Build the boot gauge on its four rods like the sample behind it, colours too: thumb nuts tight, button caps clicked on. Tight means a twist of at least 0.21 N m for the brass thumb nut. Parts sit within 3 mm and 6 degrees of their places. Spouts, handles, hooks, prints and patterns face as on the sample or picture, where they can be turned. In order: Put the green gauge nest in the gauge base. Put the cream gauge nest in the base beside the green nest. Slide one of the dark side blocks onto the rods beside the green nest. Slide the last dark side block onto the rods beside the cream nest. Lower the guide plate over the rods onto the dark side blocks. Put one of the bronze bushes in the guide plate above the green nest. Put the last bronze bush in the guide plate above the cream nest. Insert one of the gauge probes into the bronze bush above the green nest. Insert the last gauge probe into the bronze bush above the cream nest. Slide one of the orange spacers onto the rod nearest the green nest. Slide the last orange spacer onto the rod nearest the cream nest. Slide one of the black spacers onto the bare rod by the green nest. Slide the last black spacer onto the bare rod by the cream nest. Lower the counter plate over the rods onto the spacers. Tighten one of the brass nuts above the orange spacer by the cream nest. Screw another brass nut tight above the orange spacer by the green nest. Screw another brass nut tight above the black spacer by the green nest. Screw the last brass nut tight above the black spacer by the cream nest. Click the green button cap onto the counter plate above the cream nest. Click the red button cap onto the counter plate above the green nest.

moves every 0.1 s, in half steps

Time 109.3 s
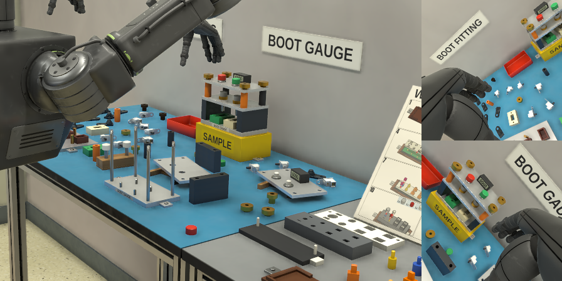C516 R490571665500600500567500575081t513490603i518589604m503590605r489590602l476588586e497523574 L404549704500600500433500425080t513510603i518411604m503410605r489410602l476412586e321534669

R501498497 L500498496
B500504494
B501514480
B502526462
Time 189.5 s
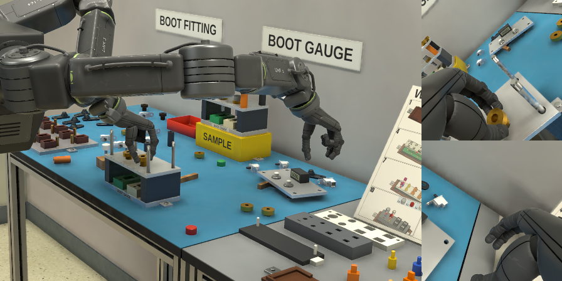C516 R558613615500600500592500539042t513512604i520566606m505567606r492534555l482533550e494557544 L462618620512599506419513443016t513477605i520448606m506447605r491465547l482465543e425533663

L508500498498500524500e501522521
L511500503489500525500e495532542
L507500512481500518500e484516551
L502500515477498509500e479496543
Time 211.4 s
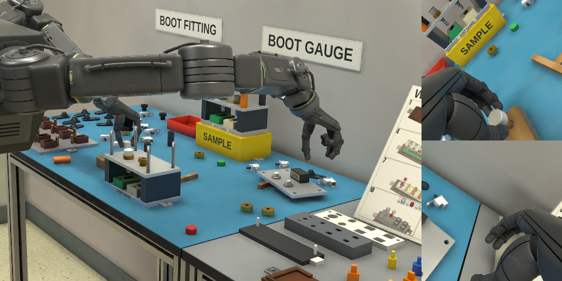C516 R558613615500600500592500539042t513512604i520566606m505567606r492534555l482533550e494557543 L446628681500600500418500443016t513477605i520448606m505447605r492466556l482467550e373552712

Lt500501500i500501500m500505500
Lt501494498i499504498m500502499
L499498498t501485495i498508497m500504497r500500498l500500499
L499496498t502476492i498511496m500507496l501500498
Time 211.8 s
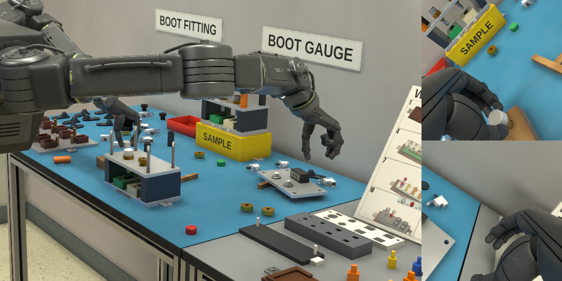C516 R558613615500600500592500539042t513512604i520566606m505567606r492534555l482533550e494557543 L446628681500600500418500443014t512476604i520449606m505449605r492466555l482467549e373552712

L499486498t503476492i498512496m500509496r500500497
L497472499l501500498
L508454493t503478492i497513495r500500498l500500498
L527436482m499510495r500500498l500500498
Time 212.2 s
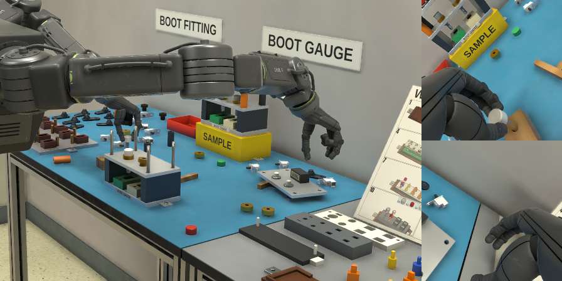C516 R558613615500600500592500539042t513512604i520566606m505567606r492534555l482533550e494557543 L447623681500600500418500443013t512474604i520449606m505448605r492466552l482467547e372551712

L554432461r500500498l500500498
L585434439e599452460
L603444414r500500498l500499498e627454444
L605448394e636446424
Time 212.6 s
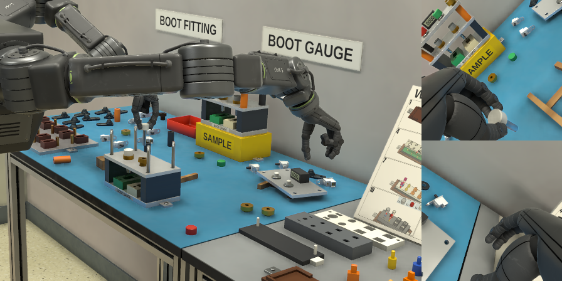C516 R558613615500600500592500539042t513512604i520566606m505567606r492534555l482533550e494557544 L460613671500600500418500443013t512474604i520449606m504449605r492467550l482467545e385543706

L589452376e630442410
L565454362r500499498l500499499e615428393
L534458352e596416379
L503464347e576422376
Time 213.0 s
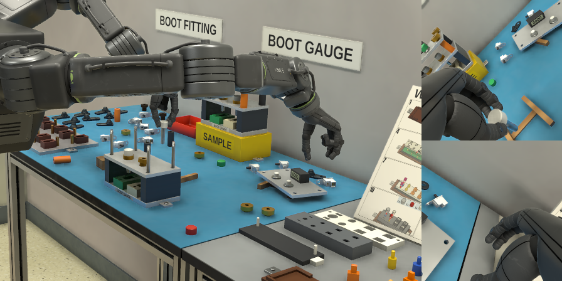C516 R558613615500600500592500539042t513512604i520566606m505567606r492534555l482533550e494557543 L471607651500600500418500443013t512474604i520449606m504449605r492466548l482466543e405532690

L473472349e558436385
L451480355e543440384
L447494378m500509496r499499499e533456399
L454508414e527476424
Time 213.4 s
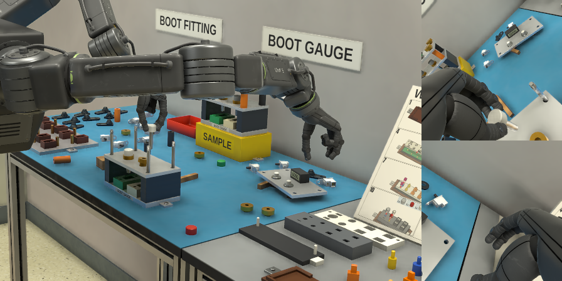C516 R558613615500600500592500539042t513512604i520566606m505567606r492534555l482533550e494557543 L466603627501600500418501443013t512474604i520449606m504449605r492465547l482465543e413521670

L470516448
L484512477
hold
hold
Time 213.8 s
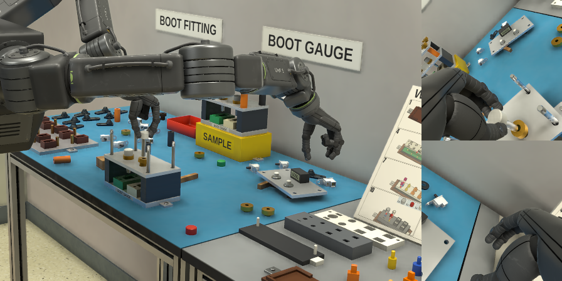C516 R558613615500600500592500539042t513512604i520566606m505567606r492534555l482533550e494557544 L462605620500600500418500443013t512474604i520449606m504449605r491465547l482465543e416520665

L496498500
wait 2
L497500502498500497500
L497500502494500494500
L497502502494500494500
